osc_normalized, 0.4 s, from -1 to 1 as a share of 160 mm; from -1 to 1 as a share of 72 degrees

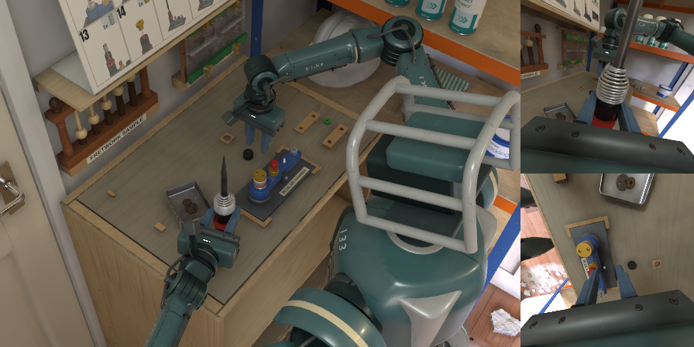R 475 -184 1034, -1 0 -100, 100 2 -1, 31. L 386 44 1088, 32 -94 -9, -95 -32 0, 35. Base. Camera -99 639 2101, 37 -54 -76, -80 -60 4

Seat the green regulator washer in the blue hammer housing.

[0.000, 0.000, 0.000, 0.000, 0.000, 0.000, 0.44, 0.000, 0.000, 0.000, 0.000, 0.000, 0.000, 0.53, 0.012, 0.030, -0.002]
